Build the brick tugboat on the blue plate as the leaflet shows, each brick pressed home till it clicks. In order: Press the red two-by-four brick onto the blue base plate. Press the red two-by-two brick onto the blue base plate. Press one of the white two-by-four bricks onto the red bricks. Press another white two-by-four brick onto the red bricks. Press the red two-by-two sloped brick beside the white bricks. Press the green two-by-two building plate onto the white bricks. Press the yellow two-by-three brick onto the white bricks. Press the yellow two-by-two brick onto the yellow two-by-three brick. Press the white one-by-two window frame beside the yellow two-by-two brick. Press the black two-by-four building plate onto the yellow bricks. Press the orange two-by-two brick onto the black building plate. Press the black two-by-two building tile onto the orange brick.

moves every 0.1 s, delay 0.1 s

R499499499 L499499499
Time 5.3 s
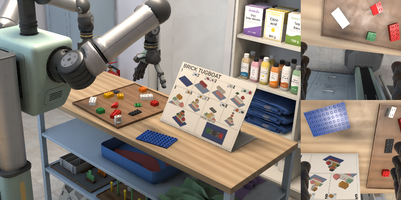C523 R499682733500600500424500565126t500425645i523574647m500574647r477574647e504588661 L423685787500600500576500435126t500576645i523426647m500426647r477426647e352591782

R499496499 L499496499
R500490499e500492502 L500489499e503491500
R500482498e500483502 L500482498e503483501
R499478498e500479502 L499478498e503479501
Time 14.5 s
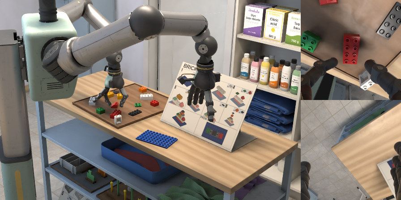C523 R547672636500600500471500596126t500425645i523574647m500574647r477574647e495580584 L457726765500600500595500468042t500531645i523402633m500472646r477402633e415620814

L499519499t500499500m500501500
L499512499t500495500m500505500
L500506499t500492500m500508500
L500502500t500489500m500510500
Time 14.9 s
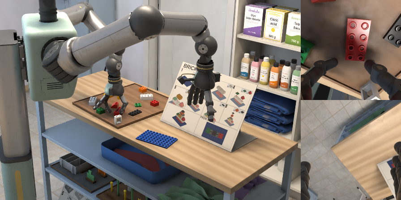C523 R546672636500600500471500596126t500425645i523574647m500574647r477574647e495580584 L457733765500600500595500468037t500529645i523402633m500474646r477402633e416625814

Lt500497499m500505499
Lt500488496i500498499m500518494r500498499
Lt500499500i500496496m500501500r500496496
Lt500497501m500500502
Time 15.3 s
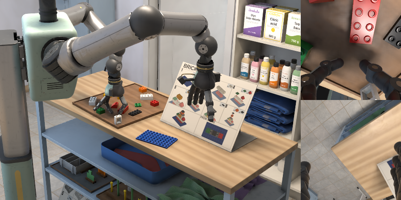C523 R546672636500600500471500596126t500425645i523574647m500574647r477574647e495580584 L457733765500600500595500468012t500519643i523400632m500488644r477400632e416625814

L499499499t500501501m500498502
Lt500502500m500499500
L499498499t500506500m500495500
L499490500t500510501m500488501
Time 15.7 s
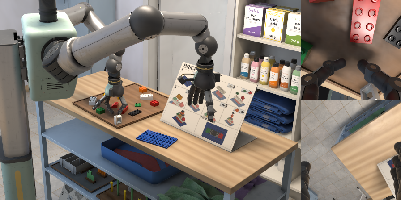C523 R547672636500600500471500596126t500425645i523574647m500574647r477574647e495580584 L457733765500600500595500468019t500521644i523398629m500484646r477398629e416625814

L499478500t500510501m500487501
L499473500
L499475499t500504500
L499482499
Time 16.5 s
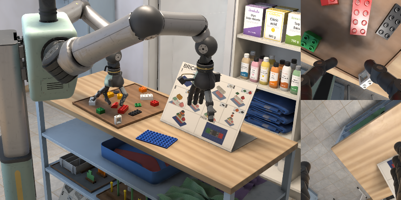C523 R547672636500600500471500596126t500425645i523574647m500574647r477574647e495580584 L457721765500600500595500469042t500531645i523398629m500471647r477398629e412620815

L504496509
L510493519500501500500
L515495528
L516500531500501500500
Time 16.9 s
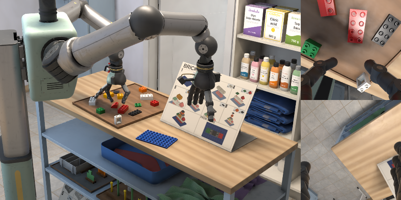C523 R546672636500600500471500596126t500425645i523574647m500574647r477574647e495580584 L461720772500600500595500468042t500531645i523398629m500471647r477398629e409619815

L513505524
L507509514e504499499
L502507506
hold
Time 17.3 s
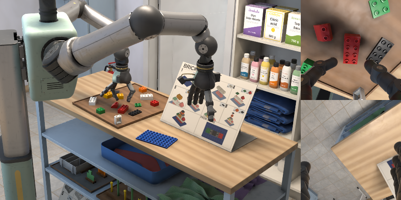C523 R547672636500600500471500596126t500425645i523574647m500574647r477574647e495580584 L465723780500600499594500467042t500531645i523398629m500471647r477398629e409619815

hold
hold
L499509499
L500519498
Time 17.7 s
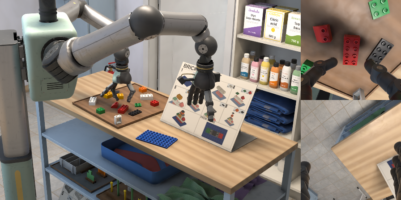C523 R546672636500600500471500596126t500425645i523574647m500574647r477574647e495580584 L465724780500600500594500467042t500531645i523398629m500471647r477398629e409620815

L500522498
L499519499t500498500m500502500
L498512500t500495500m500505500
L498506499t500492500m500509500
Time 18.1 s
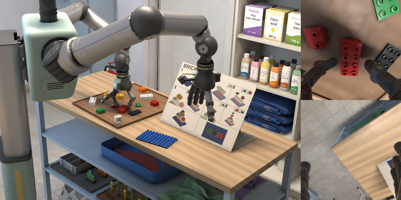C523 R547672636500600500471500596126t500425645i523574647m500574647r477574647e495580584 L465733780500600500594500467037t500528645i523398629m500474647r477398629e412623815

L499502499t500489500m500510500
Lt500493498i500501502m500510497r500501502
Lt500485494i500503503m500524490r500503503
Lt500476489i500506505m500537480r500506505
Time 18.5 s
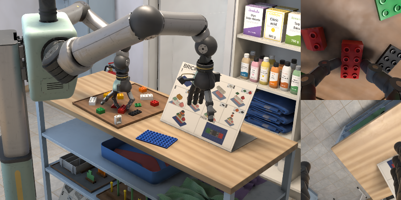C523 R546672636500600500471500596126t500425645i523574647m500574647r477574647e495580584 L465733780500600500594500467026t500523645i523398630m500479646r477398630e412624815

L500497499t500473488i500506505m500539478r500506505
L502487495t500473488i500506505r500506505
L505477489500498500500i500506505r500506505
L510476479500492500500i500507505r500507505
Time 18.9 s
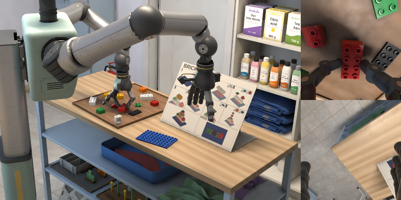C523 R546672636500600500471500596126t500425645i523574647m500574647r477574647e495580584 L466728777501600500595499468025t500522644i523405636m500480646r477405636e413622815

L514483472500486500500i500507505m500539479r500507505
L517489468500482501500i500507504r500507504e535495489
L517494467500481501500i500506504r500506504e538497486
L517496467500481500500e536498485
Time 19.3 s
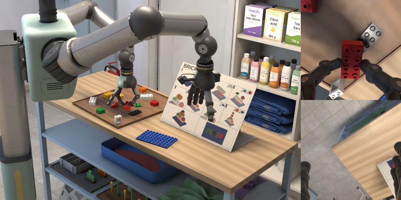C523 R547672636500600500471500596126t500425645i523574647m500574647r477574647e495580584 L473723765500600500600500493024t500522644i523413641m500480646r477413641e426620810

L517497467500481500500i500504502r500504502
L517497467500482499500i500501501r500501501
L516497467499482499500
L517497467499481500500i500501500r500501500
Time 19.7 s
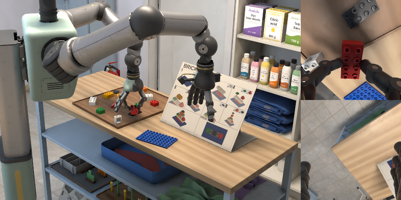C523 R547672636500600500471500596126t500425645i523574647m500574647r477574647e495580584 L481722750501600500598499521024t500522644i523415642m500480646r477415642e440620803

L518496467500481500500i500497498r500497498
L517497467500481500500
L517497467500481500500i500501500r500501500e529500475
L517497468500482499500i500501501r500501501e528496471
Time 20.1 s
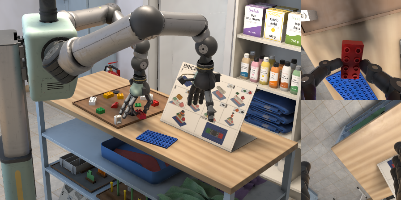C523 R547672636500600500471500596126t500425645i523574647m500574647r477574647e495580584 L489721736500600500588500548024t500522644i523414641m500480646r477414641e453621792

L517497467500482499500e527491471
L517497467499481500500i500502501r500502501e525494469
L517498468500481500500i500498498r500498498
L517501468500481499500
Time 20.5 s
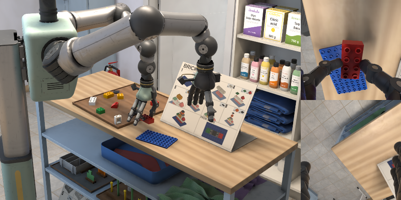C523 R547672636500600500471500596126t500425645i523574647m500574647r477574647e495580584 L498720722501600501571499570024t500522644i523416643m500480646r477416643e464619779

L516505469500482499500i500500499r500500499
L511511478500486500500i500504502r500504502
L507514487500490500500i500506503r500506503
L502510495i500506503r500506503
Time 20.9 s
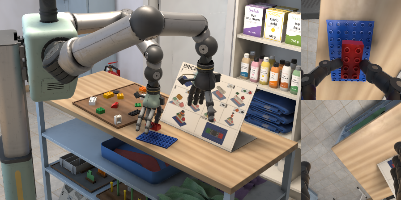C523 R547672636500600500471500596126t500425645i523574647m500574647r477574647e495580584 L503725711500600501554499584024t500522644i523417643m500480646r477417643e471624769

L499503499499498499500
hold
hold
hold
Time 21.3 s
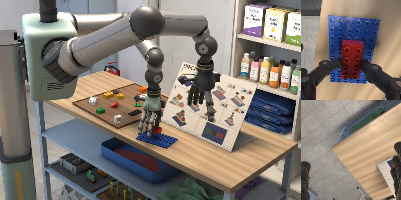C523 R546672636500600500471500596126t500425645i523574647m500574647r477574647e495580584 L503726711501600501552499585024t500522644i523421645m500480646r477421645e470625769

hold
L499505501502501500500
L499510502503501500500
L499512501
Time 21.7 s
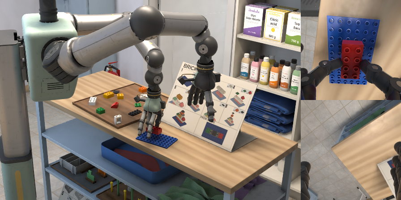C523 R547672636500600500471500596126t500425645i523574647m500574647r477574647e495580584 L503728711501600503553497585024t500522644i523421645m500480646r477421645e471626767

L499511501
L498509501
L498506501
L499503501
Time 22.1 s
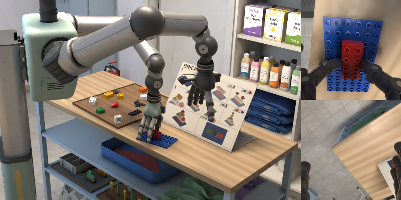C523 R547672636500600500471500596126t500425645i523574647m500574647r477574647e495580584 L503732711501600503553497585024t500522644i523421645m500480646r477421645e471629767

L499502501
L499501500
hold
hold
L498505501
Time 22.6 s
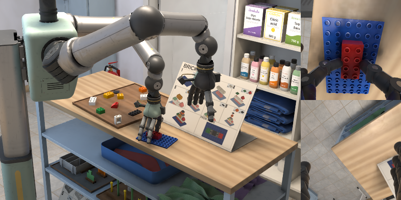C523 R547672636500600500471500596126t500425645i523574647m500574647r477574647e495580584 L504733711501600503553497585024t500522644i523421645m500480646r477421645e471629767

L498509501
L497511502
L497514502
L497514502
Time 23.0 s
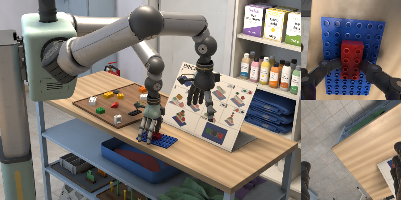C523 R546672636500600500471500596126t500425645i523574647m500574647r477574647e496580584 L504735711502600503553496585024t500522644i523421645m500480645r477421645e471631767

L496514502
hold
hold
hold
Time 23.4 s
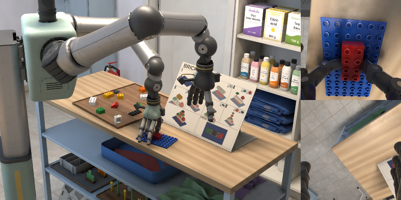C523 R546672636500600500471500596126t500425645i523574647m500574647r477574647e496580584 L503735711502600503553497585024t500523644i523421645m500481644r477421645e471631767

hold
L497508502t500486496m500521493
L498504501t500499500m500501500
L499502501t500501500m500500501
L499500501
L498498500t500501500m500501500
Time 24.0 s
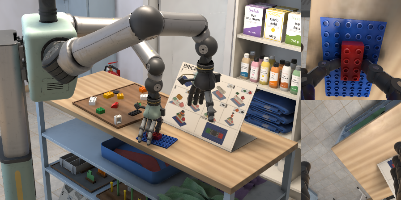C523 R547672636499600500471500596126t500425645i523574647m500574647r477574647e495580584 L504735711501600503553497585028t500524644i523421645m500479645r477421645e471631767

L498496500t500501500m500500499
L498493500t500504500m500497500
L499488502m500497499e501490500
L499482509
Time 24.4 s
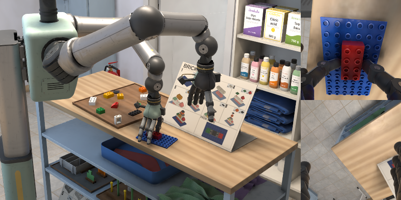C523 R547672636500600500471500596126t500425645i523574647m500574647r477574647e495580584 L503733711501600503553497585032t500527644i523421645m500477645r477421645e471629767

L499477518t500502500i500488494m500497501r500488494
L498480533500502500500i500486492m500496501r500486492
L499484547500504500500t500501501i500486492m500497502r500486492
L499489554499505500500t500501501i500489492m500498501r500489492
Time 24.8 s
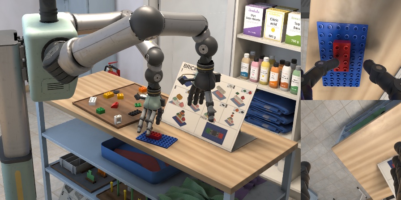C523 R547672636500600500471500596126t500425645i523574647m500574647r477574647e495580584 L504725722501600503555496584038t500529644i523410639m500473646r477411639e465622778

L499492554499505500500i500490492r500490492
L500493556500505500500t500501500i500495496m500499500r500495496e474490531
L500493554500505500500i500493494r500493494e476489525
L499493555500504501500i500496496r500496496
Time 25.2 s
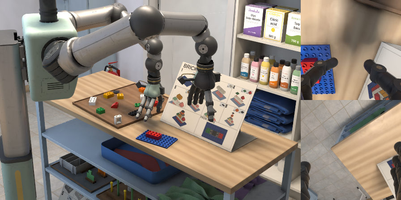C523 R547672636500600500471500596126t500425645i523574647m500574647r477574647e495580584 L504721746501600502561498579041t500530645i523402633m500472646r477402633e454618792

L499494554500504501500i500497497r500497497
L499494554500505500500
L500493555500505500500
L499494555500505500500i500499499r500499499
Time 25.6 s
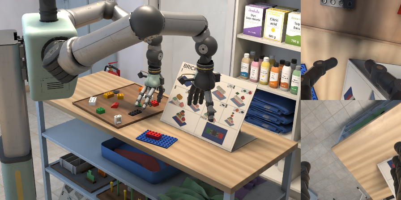C523 R547672636500600500471500596126t500425645i523574647m500574647r477574647e495580584 L504718772500600501567499574042t500531645i523398630m500471646r477398630e443616801

L499495554500505500500
L500498552500504500500e490497506
L500503546500504500500
L500510533500503500500
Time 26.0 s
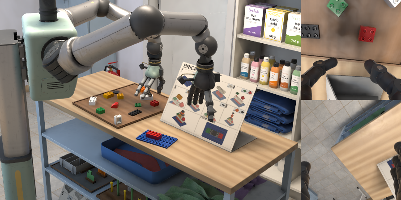C523 R546672636500600500471500596126t500425645i523574647m500574647r477574647e495580584 L504718795500600500572500569042t500531645i523398629m500471646r477398629e437615805

L499515517501502500500
L499510506501501500500
hold
L499499499
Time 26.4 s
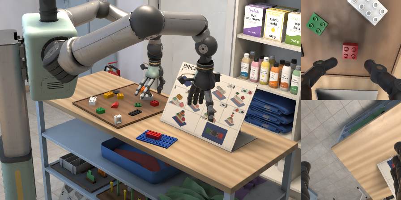C523 R547672636500600500471500596126t500425645i523574647m500574647r477574647e495580584 L504722800500600500574500568042t500531645i523398629m500471646r477398629e437617805

hold
hold
hold
L499510497
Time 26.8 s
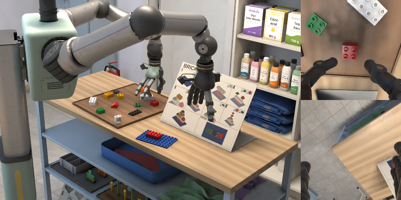C523 R546672636500600500471500596126t500425645i523574647m500574647r477574647e495580584 L504722800500600500573500568042t500531645i523398629m500471646r477398629e437617805

L500521496
L500524497
L499519499t500498500m500501500
L499512499t500495500m500505500
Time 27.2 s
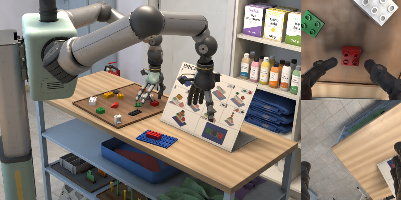C523 R547672636500600500471500596126t500425645i523574647m500574647r477574647e495580584 L504731799500600500573500568042t500531645i523398629m500471646r477398629e439622804

L499506499t500491500m500508500
Lt500495500m500505500
Lt500495500m500505500
L499499499t500499500m500501500
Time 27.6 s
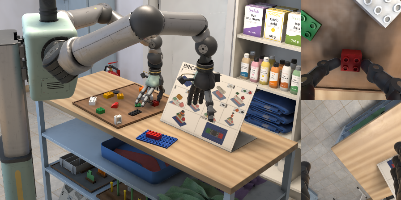C523 R547672636500600500471500596126t500425645i523574647m500574647r477574647e495580584 L504733799500600500573500568029t500524645i523398629m500477647r477398629e440623803

Lt500489497i500503503m500516495r500503503
Lt500479492i500505504m500531486r500505504
Lt500472487i500506505m500540478r500506505
L498494495t500474488i500506505m500538479r500506505
L496485488t500474488i500506505m500538479r500506505
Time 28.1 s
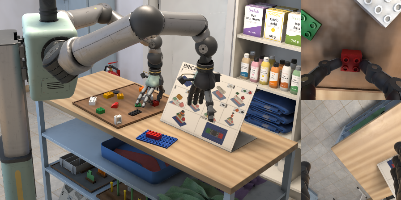C523 R547672636500600500471500596126t500425645i523574647m500574647r477574647e495580584 L504732797500600500573500568025t500522644i523404634m500479646r477404634e439623803

L494482476500499500500i500507505r500507505
L491485461500497500500i500507505r500507505e502492498
L489490451500496500500i500507504m500539479r500507504e506495496
L489494448500496501500i500507504r500507504e511499493
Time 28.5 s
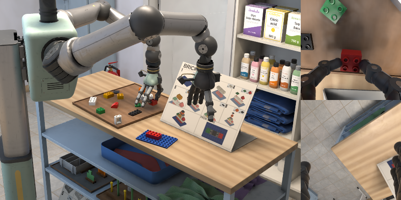C523 R546672636500600500471500596126t500425645i523574647m500574647r477574647e495580584 L500726780500600501570499571025t500522644i523412640m500479646r477412640e439619804

L490497448500495501500i500506504r500506504e514501492
L490499449500495501500i500507504r500507503e517503489
L493497448499496500500e519504486
L496497447499496500500i500502501r500502501e523505482
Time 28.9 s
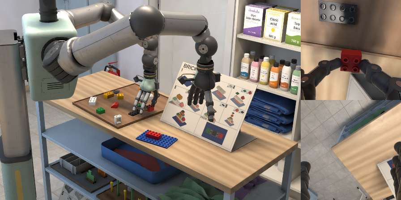C523 R547672636500600500471500596126t500425645i523574647m500574647r477574647e495580584 L497726760500600501566500575025t500522644i523419644m500479646r477420644e445620799

L501497448500496500500i500501500r500503501e528503477
L507498449500496500500e531503472
L512497449500496501500e533505467
L516497450500495501500i500502501e533505463
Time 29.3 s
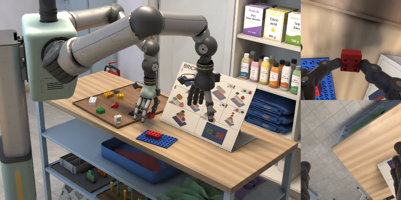C523 R547672636500600500471500596126t500425645i523574647m500574647r477574647e495580584 L500725738499600501561500579025t500522644i523420644m500479646r477423645e458622788

L519497452500495500500e531502461
L519497454499496500500
L519498455499496499500e526499459
L518500456500496500500e524495455
